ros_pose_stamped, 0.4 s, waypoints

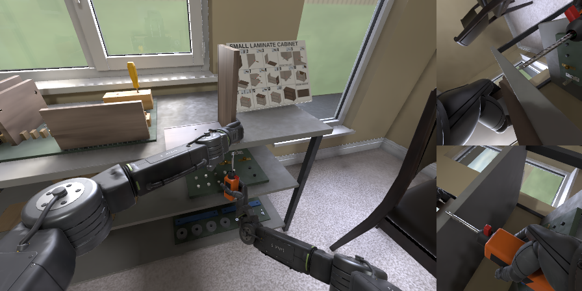R 627 -199 571, 70 62 35, 64 -77 8, 26, tips 12 11 105, 17 55 106, 4 43 100, -11 41 96, -24 48 90. L 679 -214 766, 98 -5 -21, 5 100 0, 11, tips 8 -24 104, 17 -48 105, 7 -48 105, -10 -48 102, -24 -48 93. Base. Head -16 34. Camera 138 -25 1086, 80 -22 -56, -27 -96 0
right_pose: {position: {x: 0.6274, y: -0.1993, z: 0.5710}, orientation: {x: -0.526, y: -0.225, z: -0.779, w: 0.257}}
right_gripper: {position: 0.0257}
right_thumb: {thumb_x: 0.0116, thumb_y: 0.0109, thumb_z: 0.1053}
right_index: {index_x: 0.0169, index_y: 0.0551, index_z: 0.1064}
right_middle: {middle_x: 0.0041, middle_y: 0.0433, middle_z: 0.0999}
right_ring: {ring_x: -0.0107, ring_y: 0.0413, ring_z: 0.0963}
right_little: {little_x: -0.0242, little_y: 0.0484, little_z: 0.0896}
left_pose: {position: {x: 0.6788, y: -0.2143, z: 0.7661}, orientation: {x: 0.021, y: 0.777, z: -0.016, w: 0.629}}
left_gripper: {position: 0.0110}
left_thumb: {thumb_x: 0.0083, thumb_y: -0.0244, thumb_z: 0.1040}
left_index: {index_x: 0.0170, index_y: -0.0477, index_z: 0.1051}
left_middle: {middle_x: 0.0075, middle_y: -0.0484, middle_z: 0.1049}
left_ring: {ring_x: -0.0099, ring_y: -0.0484, ring_z: 0.1023}
left_little: {little_x: -0.0243, little_y: -0.0483, little_z: 0.0927}
base: {forward: 0.0000, left: 0.0000, turn_left: 0.000}
head: {pan: -0.273, tilt: 0.592}

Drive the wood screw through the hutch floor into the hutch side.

right_pose: {position: {x: 0.6276, y: -0.1992, z: 0.5713}, orientation: {x: -0.527, y: -0.225, z: -0.779, w: 0.256}}
right_gripper: {position: 0.0109}
right_thumb: {thumb_x: 0.0099, thumb_y: 0.0343, thumb_z: 0.1034}
right_index: {index_x: 0.0168, index_y: 0.0395, index_z: 0.1020}
right_middle: {middle_x: 0.0041, middle_y: 0.0320, middle_z: 0.0926}
right_ring: {ring_x: -0.0082, ring_y: 0.0331, ring_z: 0.0915}
right_little: {little_x: -0.0208, little_y: 0.0411, little_z: 0.0870}
left_pose: {position: {x: 0.6697, y: -0.2148, z: 0.7653}, orientation: {x: 0.022, y: 0.777, z: -0.018, w: 0.628}}
left_gripper: {position: 0.0186}
left_thumb: {thumb_x: 0.0097, thumb_y: -0.0203, thumb_z: 0.1041}
left_index: {index_x: 0.0175, index_y: -0.0532, index_z: 0.1050}
left_middle: {middle_x: 0.0086, middle_y: -0.0536, middle_z: 0.1051}
left_ring: {ring_x: -0.0098, ring_y: -0.0542, ring_z: 0.1023}
left_little: {little_x: -0.0236, little_y: -0.0541, little_z: 0.0922}
base: {forward: -0.0001, left: -0.0002, turn_left: 0.000}
